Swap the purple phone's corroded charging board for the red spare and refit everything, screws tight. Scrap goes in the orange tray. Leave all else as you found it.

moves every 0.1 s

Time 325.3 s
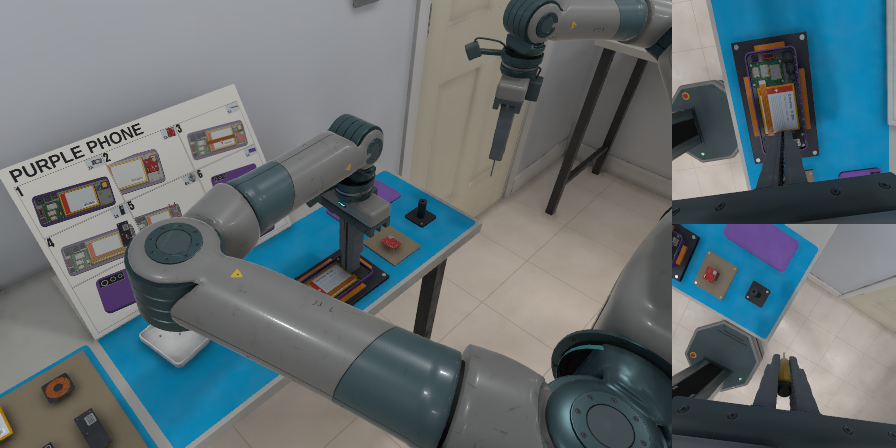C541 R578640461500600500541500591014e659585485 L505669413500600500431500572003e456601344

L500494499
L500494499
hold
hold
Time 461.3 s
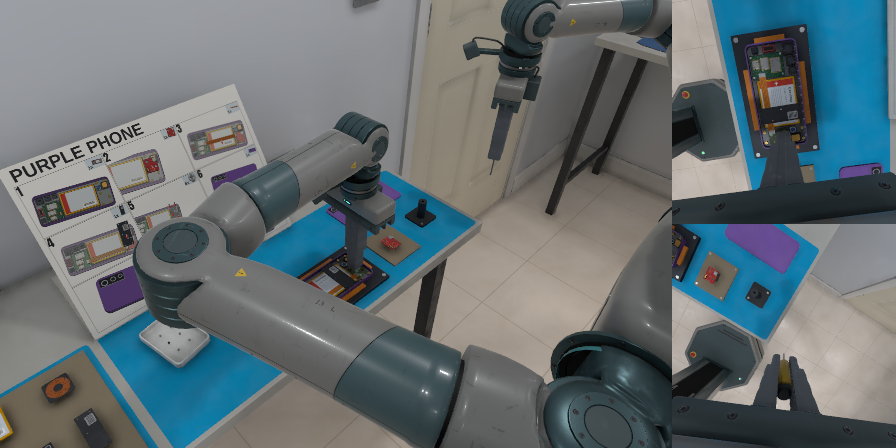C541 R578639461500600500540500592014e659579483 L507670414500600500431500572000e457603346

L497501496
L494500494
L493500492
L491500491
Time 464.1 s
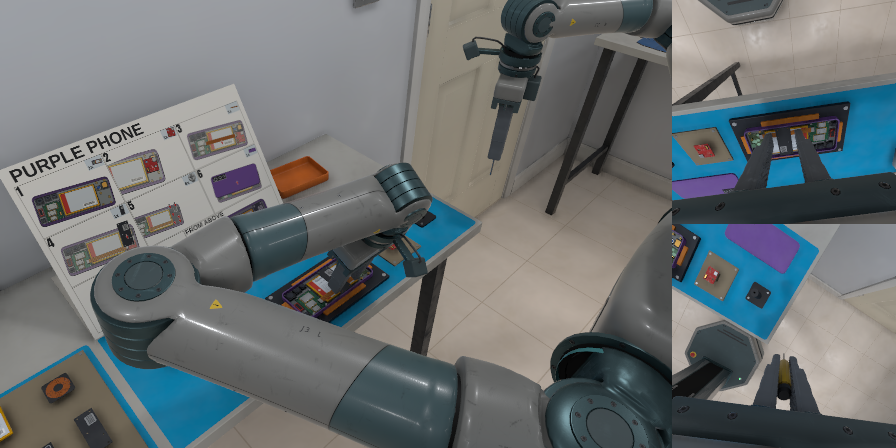C541 R578639461500600500540500592014e659579483 L502666401474593527428500431035e452601332

L501505499500501500500
L501507499
L500506499
L500505499
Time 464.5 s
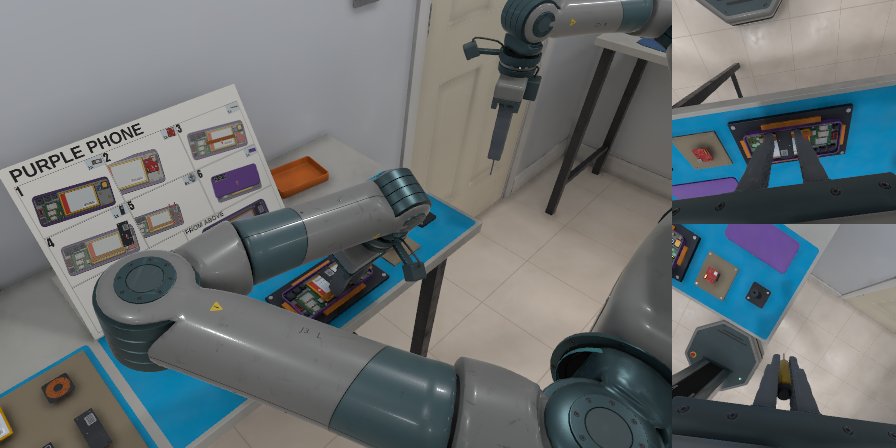C541 R578639461500600500540500592014e659579483 L502669401474593527427500432033e452603332

L500504499
hold
hold
hold
L501501499500500499490
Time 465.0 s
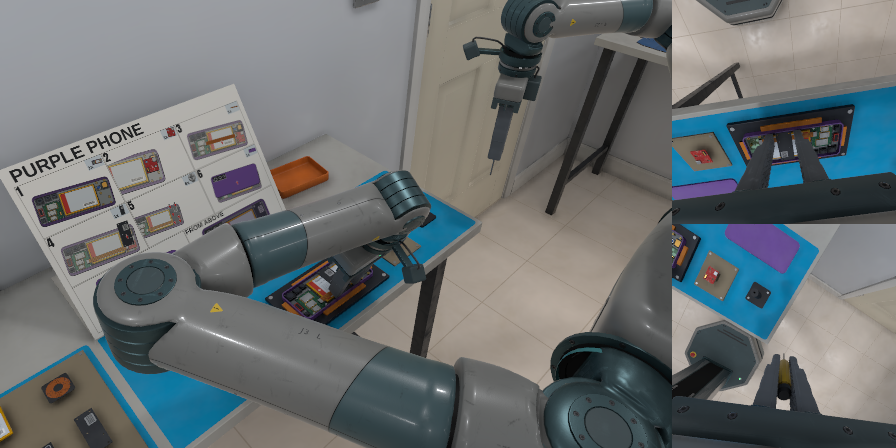C541 R578639461500600500540500592014e659579483 L502670401474593527427500432033e452604332

hold
hold
L500500499500500500500
hold
L500500499500500500497
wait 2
L500499499
L500497499
L500495499
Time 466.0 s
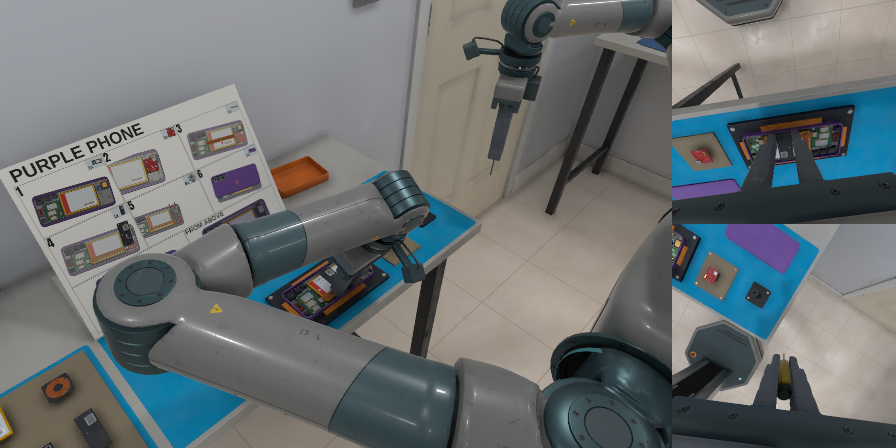C541 R578639461500600500540500592014e659579483 L502669401475593527427500432025e451604332

L500494499
L501492499
L501491499
L504485503
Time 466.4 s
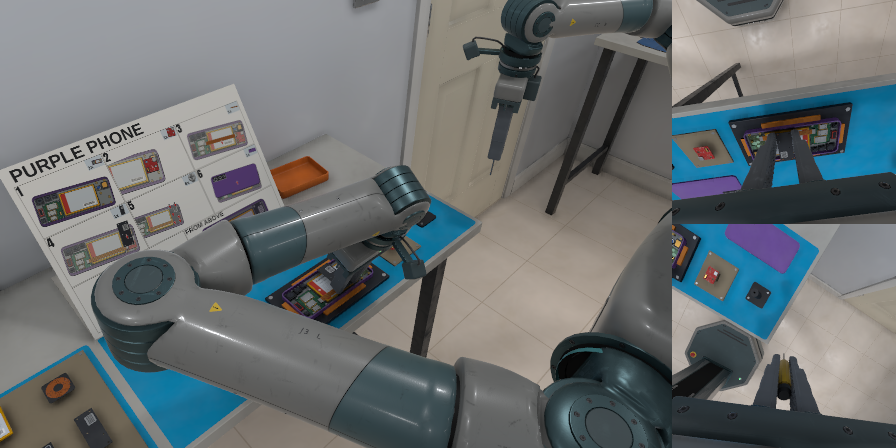C541 R578639461500600500540500592014e659579483 L502667401475593527427500432025e452602332

L509479508
L519472519
L530470530e521475543
L539478541e529480557
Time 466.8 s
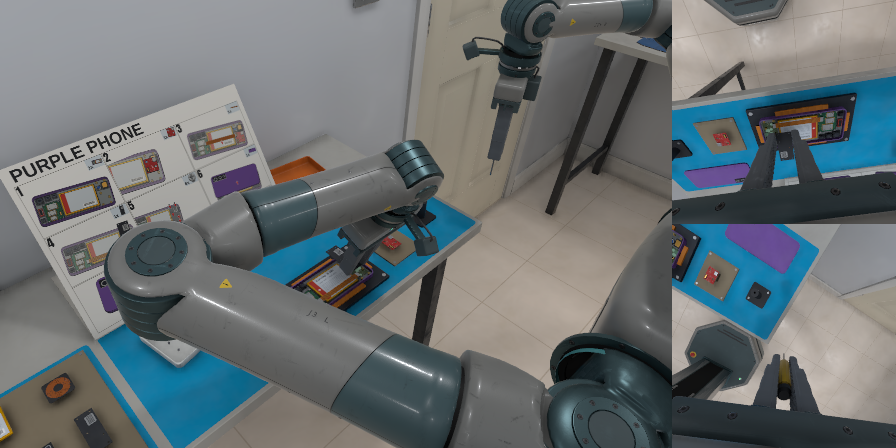C541 R578639461500600500540500592014e659579483 L507659407475593527427500432025e455596340

L545488548e536486564
L548496551
L549499551
L549499551
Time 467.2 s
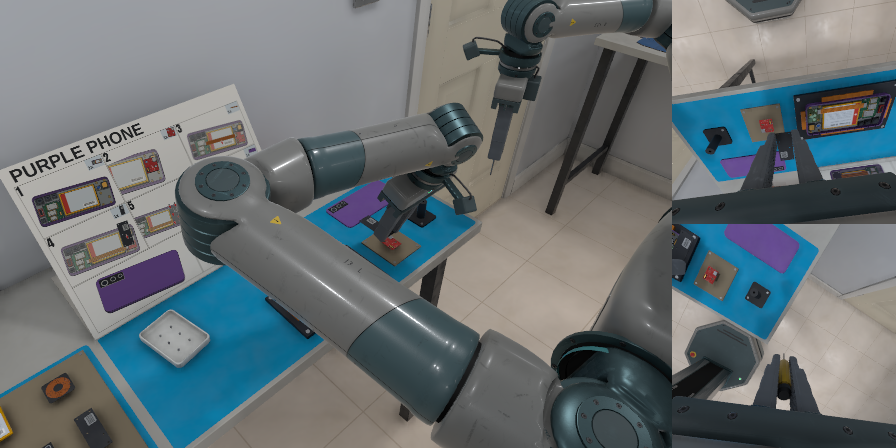C541 R578639462500600500540500592014e659579483 L524656425474593527427499431025e469592362

L549500550501499500500
L548502550
L545505547
L536509538
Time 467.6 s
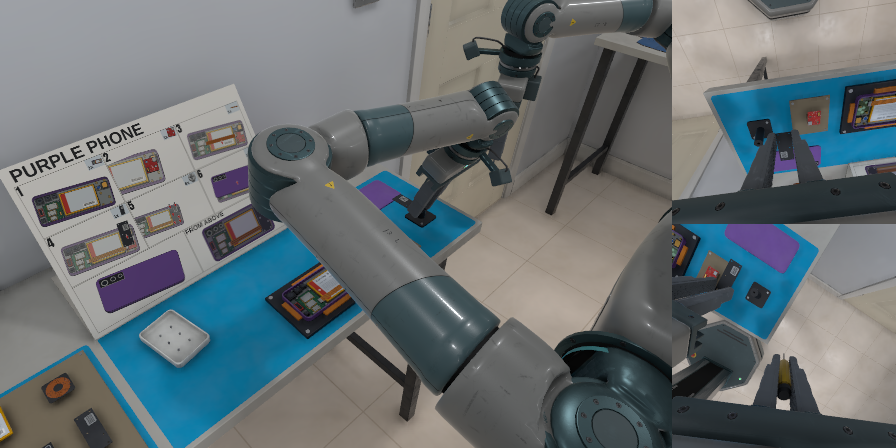C541 R578639461500600500540500592014e659579483 L541657442474593526428499431025e486593380

L526511527
L513508514
L505504505
hold
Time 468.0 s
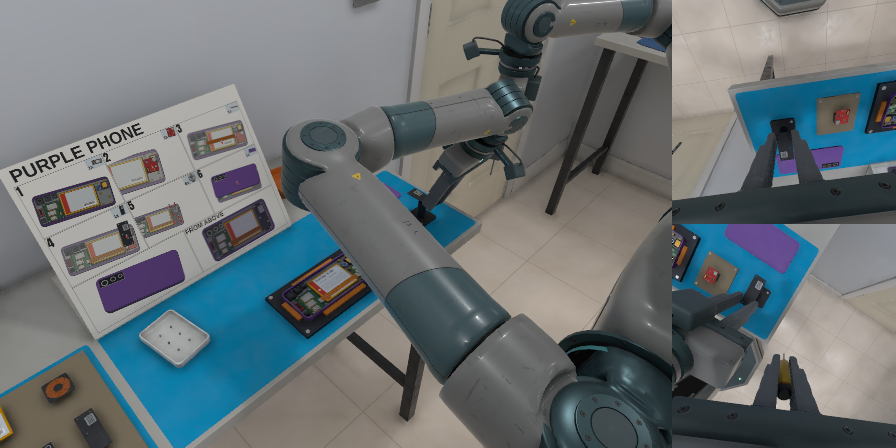C541 R578639461500600500540500592014e659579483 L547660450474593526428499431025e493595386

hold
hold
L500501499
L500503499500499500500
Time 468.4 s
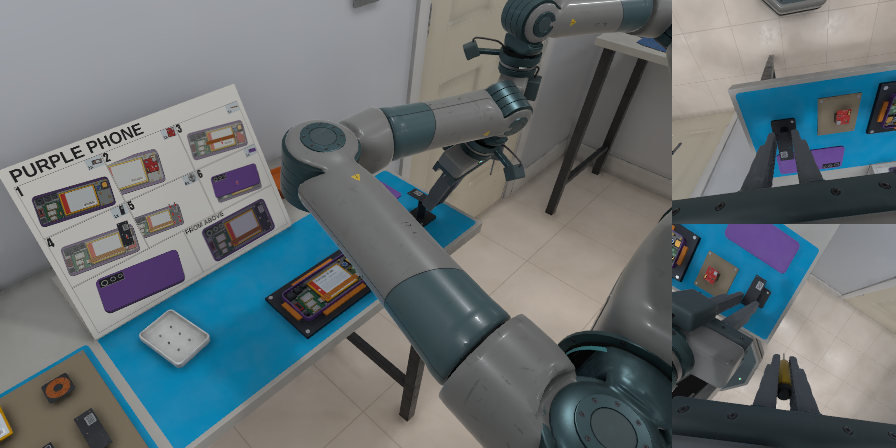C541 R578639461500600500540500592014e659579483 L548661450474593527428500431025e493595386

L500504499500498500500
L500504499
hold
L500501499
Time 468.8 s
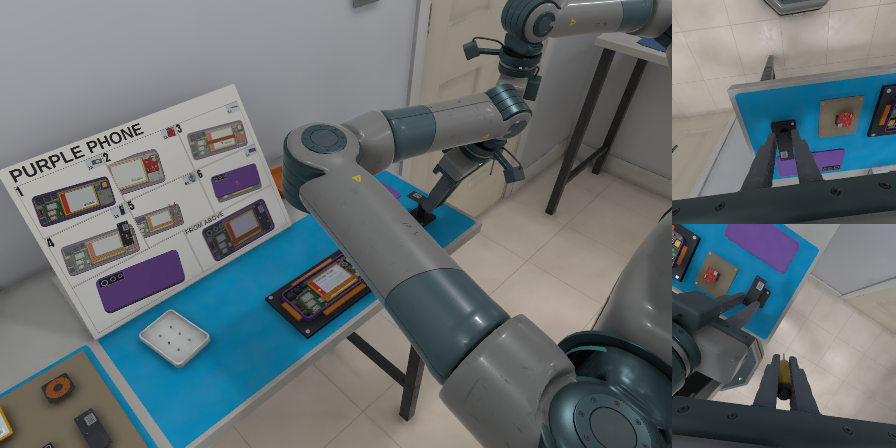C541 R578639461500600500540500592014e659579483 L548662450474593526429500430025e494596387

hold
hold
hold
L500500498500500500511
hold
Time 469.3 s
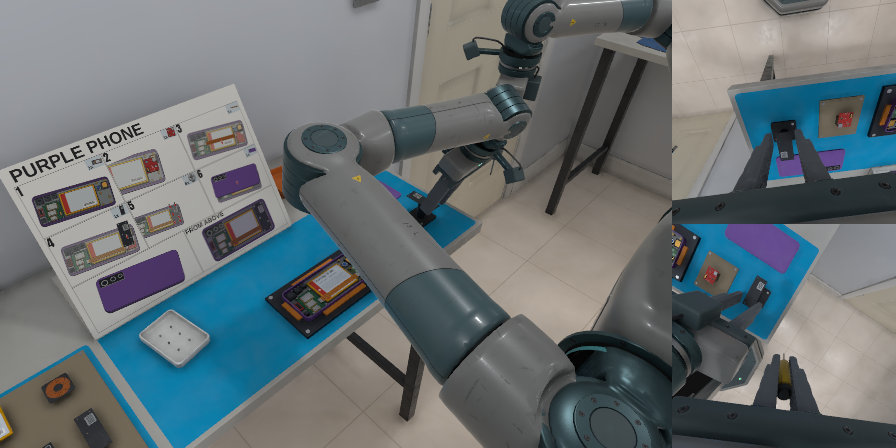C541 R578639461500600500540500592014e659579483 L548662450473593526429500430036e494596387

hold
hold
L500497498
L501493497
L498489494
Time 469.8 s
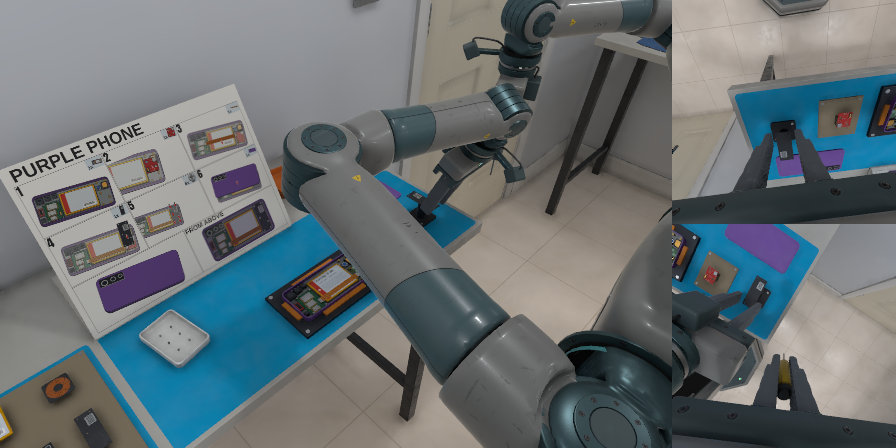C541 R578639461500600500540500592014e659579483 L548661449474593526429500430036e494596387

L492485488
L482485479501506500477
L472487470503517500500e457493463
L463491462504529500500
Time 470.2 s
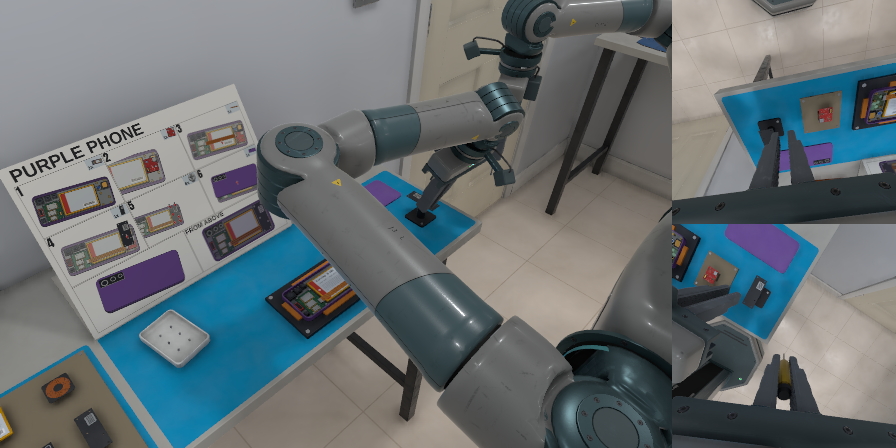C541 R578639462500600500540500592014e659579483 L541657442477592531421501438013e486593381

L457495456506538500500
L455498452506543500500
L455499452506545500500
L456499453506545500500e443523393
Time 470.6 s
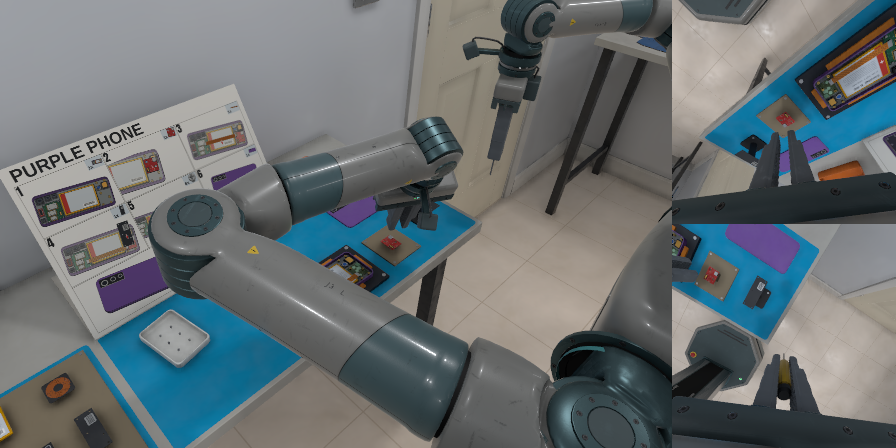C541 R578639461500600500540500592014e659579483 L525656427497589545401504485013e461598352

L459500457506542500500e456517394
L462499460506539499500e470515402
L465499462505537499500
L466499464505536500500
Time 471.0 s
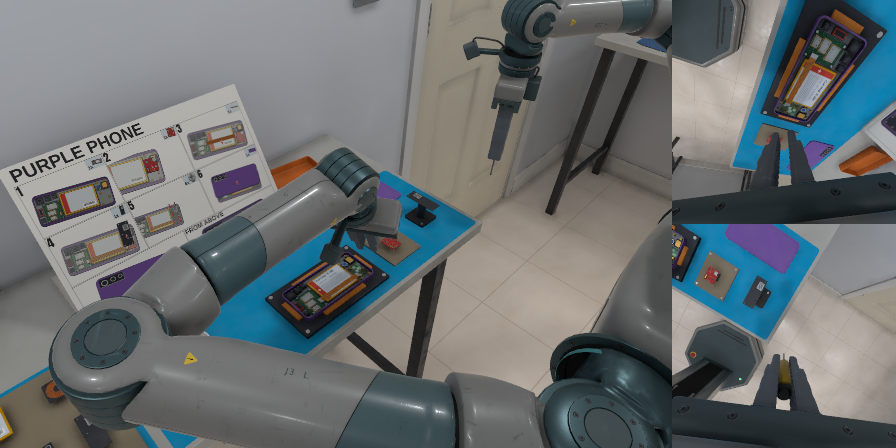C541 R578639461500600500540500592014e659579483 L511656413520586547406504533013e448604317

L466499465505535500500
Re497500501 L466502466505534500500e497535448
L466511465504530500500e500540455
L468522466503524500500
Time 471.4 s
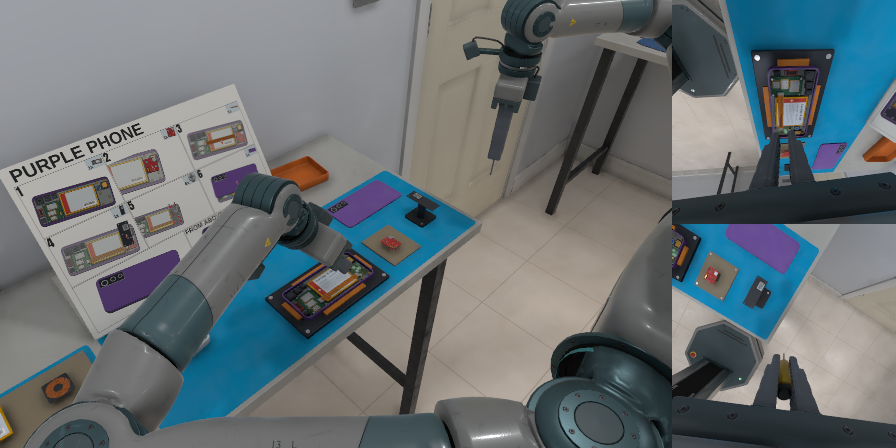C541 R578639461500600500540500592014e659579483 L499658401537583541425501566013e446614296

L474528472502514500500
L483526481
L492517489
hold
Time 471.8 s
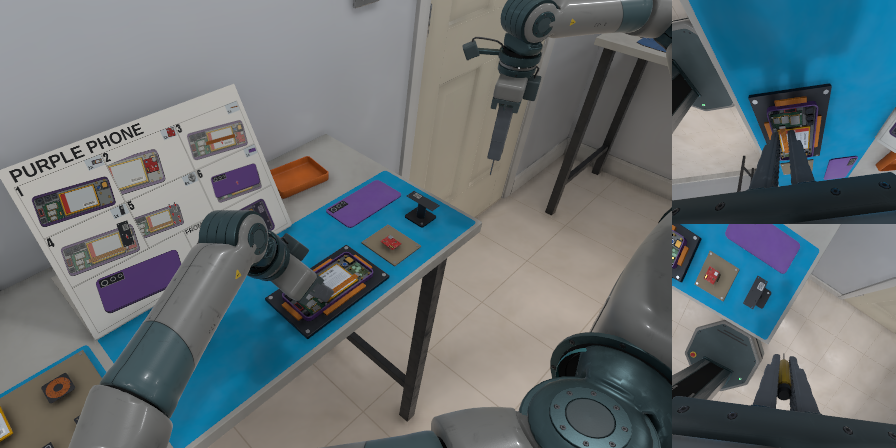C541 R578639461500600500540500592014e659579483 L493666395541583539431500572013e447621286

L500501499
hold
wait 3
L501499500
hold
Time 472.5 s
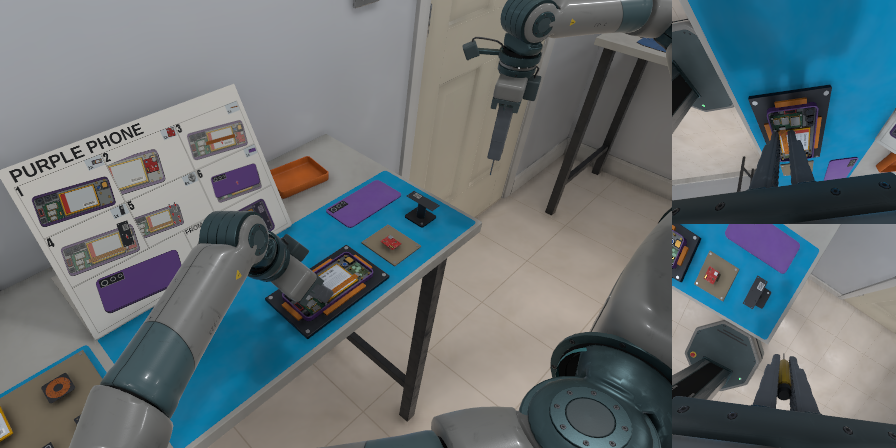C541 R578639461500600500540500592014e659579483 L493667395541583539431500572013e447621286

L502499500
L501499500
hold
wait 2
L501501500500501500500
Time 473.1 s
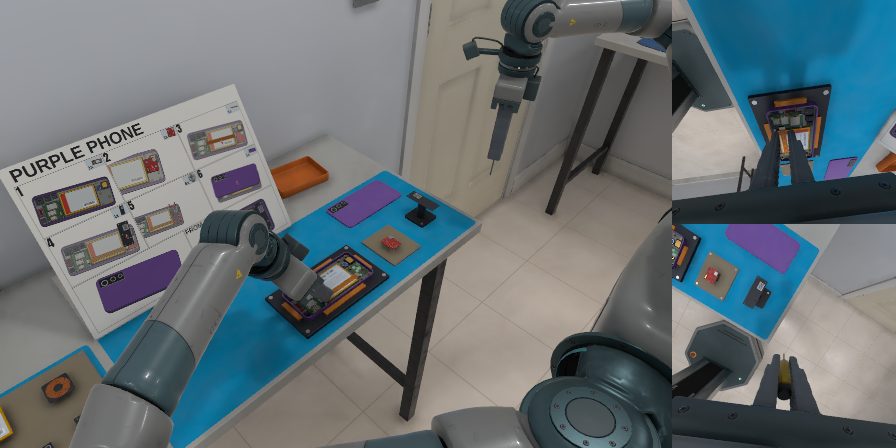C541 R578639461500600500540500592014e659579483 L493667395541583539431500572013e447621287

L501503500
L501504500
L500503499
L501502499
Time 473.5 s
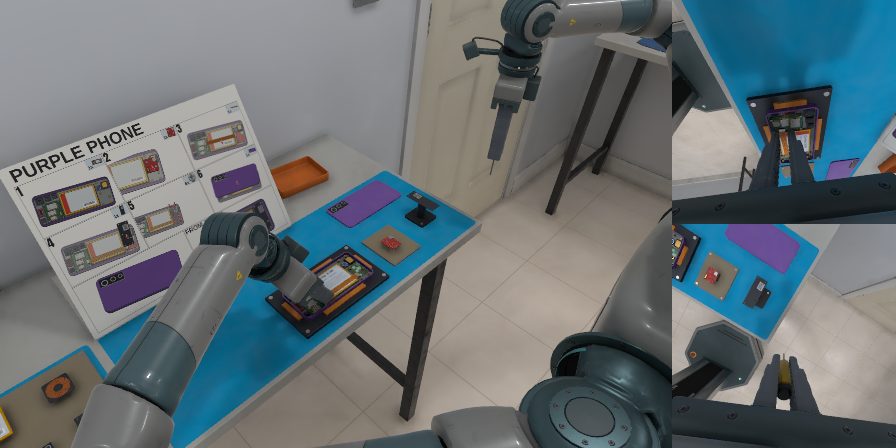C541 R578639461500600500540500592014e659579483 L493668395541583538431500573013e447622287

L501501498
L502501498
L501502499
L501504499
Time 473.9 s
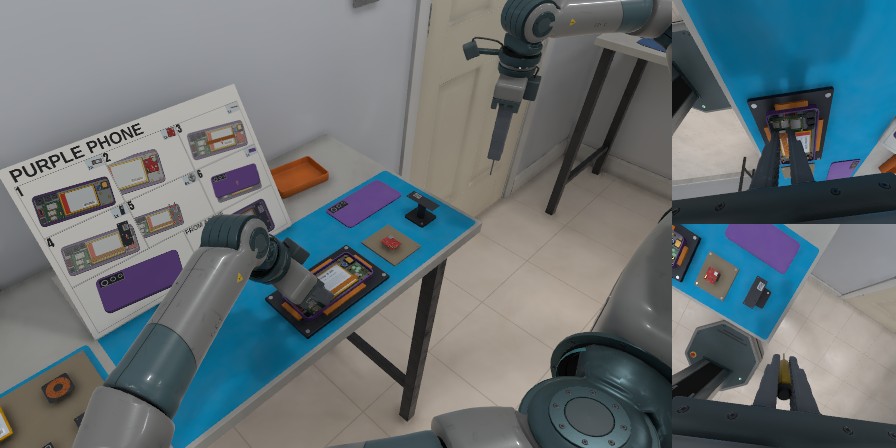C541 R578639461500600500540500592014e659579483 L493669395541583538431500573013e447622287

L501505499
hold
L501504499
L501504499500500501494
hold
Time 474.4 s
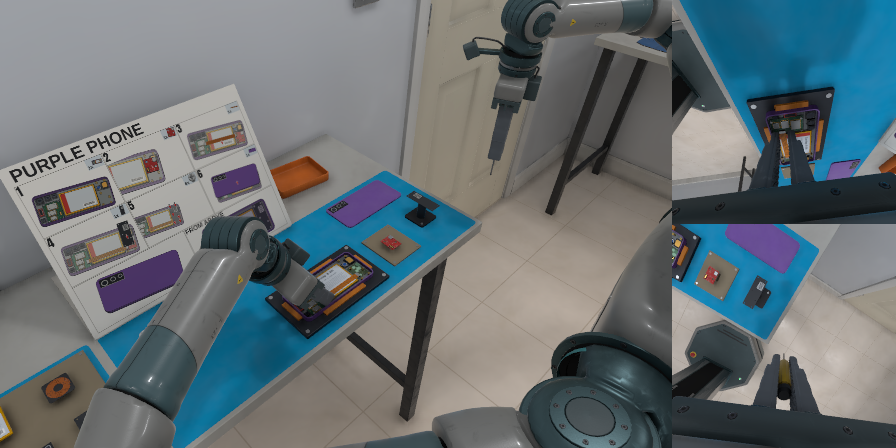C541 R578639461500600500540500592014e659579483 L493669395541582539431500573013e447623287

hold
hold
hold
hold
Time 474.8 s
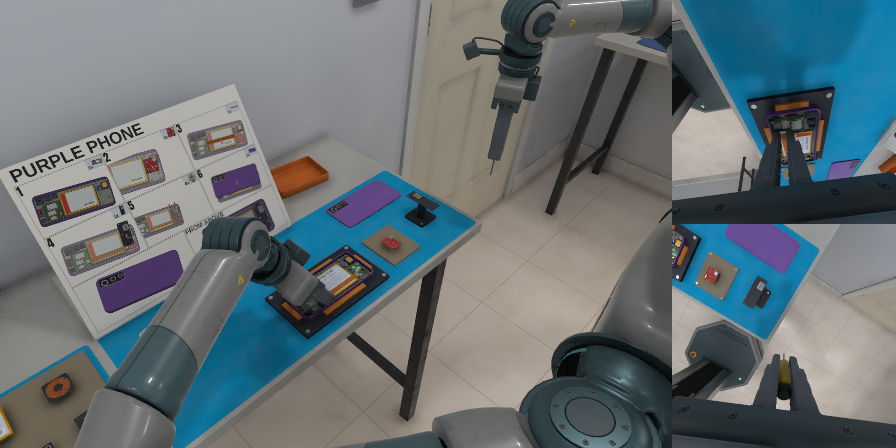C541 R578639461500600500540500592014e659579483 L494669395541583539431500573010e447623286

L500504499
hold
L500504499499500500497
L500504499499500500497
L500504499499500500497
hold
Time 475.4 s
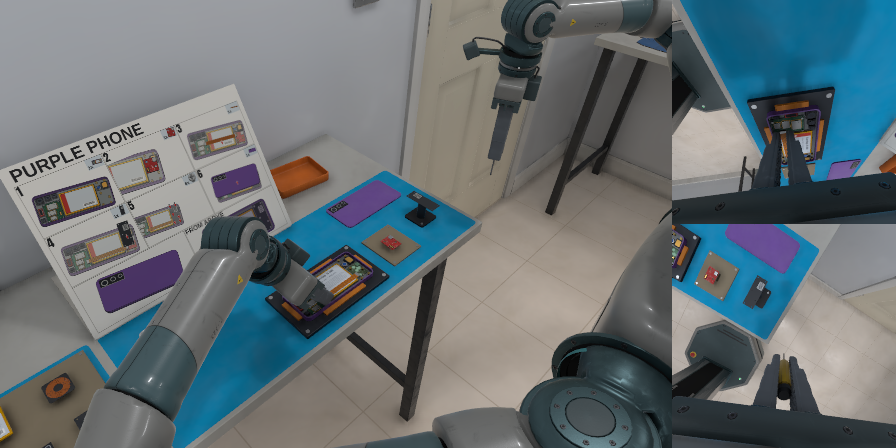C541 R578639461500600500540500592014e659579483 L494669395541582539432500573009e447623287

hold
L500502499500500501500
L500500499
L500498499
L501496500
L501493500
